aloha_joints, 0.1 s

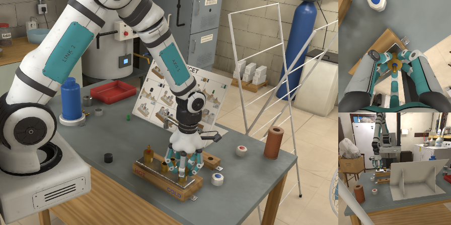R joints 8 28 119 0 32 166, 509 -60 943, 0 0 -100, -100 -10 0, 34, tips 0 -23 147, 23 -7 147, 15 21 146, -15 21 147, -23 -7 148. Torso joints 756. Base. Camera -124 -728 1609, 57 69 -45, 79 -61 6
[0.137, 0.495, 2.081, 0.004, 0.562, 2.905, 0.21, 0.000, -0.023, 0.147, 0.023, -0.007, 0.147, 0.015, 0.021, 0.146, -0.015, 0.021, 0.147, -0.023, -0.007, 0.148, 0.756, 0.000, 0.000, 0.000]

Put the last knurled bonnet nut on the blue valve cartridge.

[0.138, 0.495, 2.083, 0.003, 0.561, 2.757, 0.22, 0.000, -0.024, 0.147, 0.024, -0.007, 0.147, 0.016, 0.022, 0.146, -0.015, 0.022, 0.147, -0.023, -0.007, 0.147, 0.756, 0.000, 0.000, 0.000]
